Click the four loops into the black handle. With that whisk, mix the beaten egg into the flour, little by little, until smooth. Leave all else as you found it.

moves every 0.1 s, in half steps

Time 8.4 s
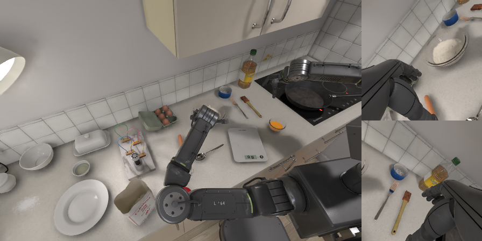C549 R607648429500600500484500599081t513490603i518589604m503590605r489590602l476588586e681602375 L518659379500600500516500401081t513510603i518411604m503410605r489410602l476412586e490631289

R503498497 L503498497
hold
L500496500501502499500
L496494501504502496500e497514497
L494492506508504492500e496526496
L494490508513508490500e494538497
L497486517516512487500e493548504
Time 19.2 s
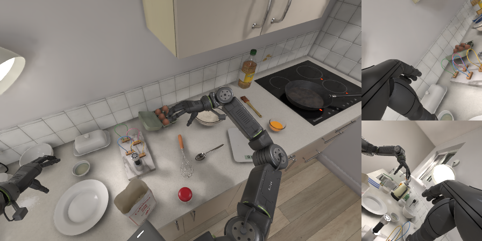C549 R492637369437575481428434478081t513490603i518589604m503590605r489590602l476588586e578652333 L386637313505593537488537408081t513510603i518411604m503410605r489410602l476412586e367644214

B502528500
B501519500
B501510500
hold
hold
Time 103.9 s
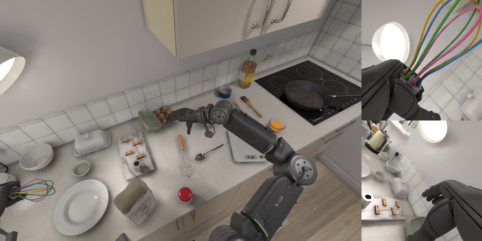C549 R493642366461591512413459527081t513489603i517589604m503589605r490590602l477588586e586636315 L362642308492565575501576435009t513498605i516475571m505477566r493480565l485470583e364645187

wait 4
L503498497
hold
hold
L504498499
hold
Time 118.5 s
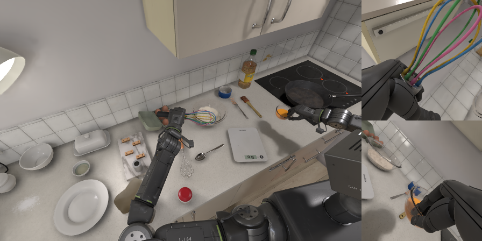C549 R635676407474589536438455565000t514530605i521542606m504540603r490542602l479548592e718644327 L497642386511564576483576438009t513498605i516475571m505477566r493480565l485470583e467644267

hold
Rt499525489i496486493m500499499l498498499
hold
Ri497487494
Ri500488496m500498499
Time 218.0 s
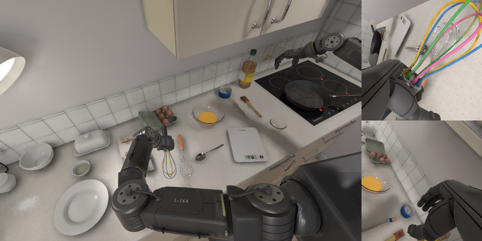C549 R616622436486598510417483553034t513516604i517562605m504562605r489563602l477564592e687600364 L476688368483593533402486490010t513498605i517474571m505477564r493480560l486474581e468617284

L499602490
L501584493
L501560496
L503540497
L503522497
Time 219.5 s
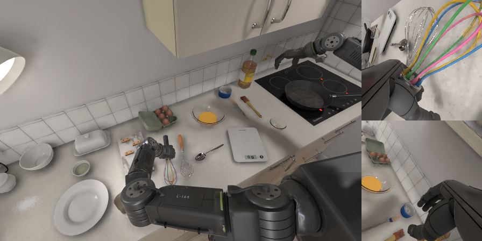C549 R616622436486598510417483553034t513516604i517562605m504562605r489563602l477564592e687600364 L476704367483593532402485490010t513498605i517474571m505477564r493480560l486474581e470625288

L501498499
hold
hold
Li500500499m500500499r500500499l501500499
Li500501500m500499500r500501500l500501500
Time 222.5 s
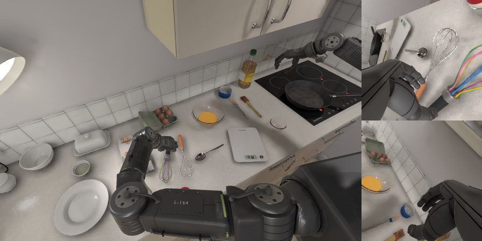C549 R616622436486598510417483553034t513516604i517562605m504562605r489563602l477564592e687600364 L477682365483593532402485490045t513489605i518432605m503433605r489432602l477431592e468616282

L501436499
L501458499
hold
hold
hold
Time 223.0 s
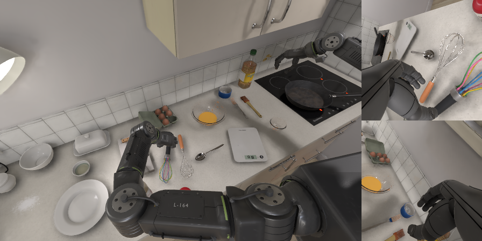C549 R616622436486598510417483553034t513516604i517562605m504562605r489563602l477564592e687600364 L477676366483593532402485490045t513489605i518432605m503433605r489432602l477431592e467613280

hold
hold
hold
hold
hold
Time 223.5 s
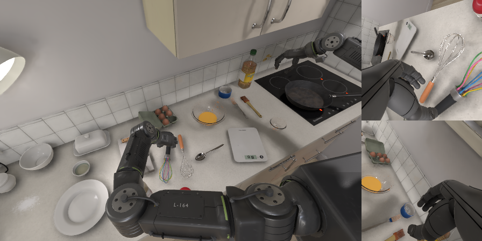C549 R616622436486598510417483553034t513516604i517562605m504562605r489563602l477564592e687600364 L477676366483593532402486490045t513489605i518432605m503433605r489432602l477431592e467613280

hold
hold
hold
hold
hold
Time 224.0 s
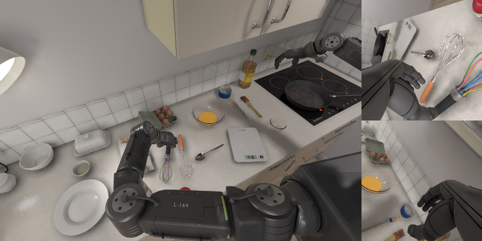C549 R616622436486598510417483553034t513516604i517562605m504562605r489563602l477564592e687600364 L477676366483593532402486490045t513489605i518432605m503433605r489432602l477431592e467614280

hold
hold
hold
hold
hold
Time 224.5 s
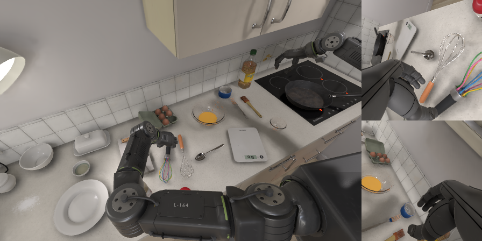C549 R616622436486598510417483553034t513516604i517562605m504562605r489563602l477564592e687600364 L477676366483593532402486490045t513489605i518432605m503433605r489432602l477431592e467614280

done
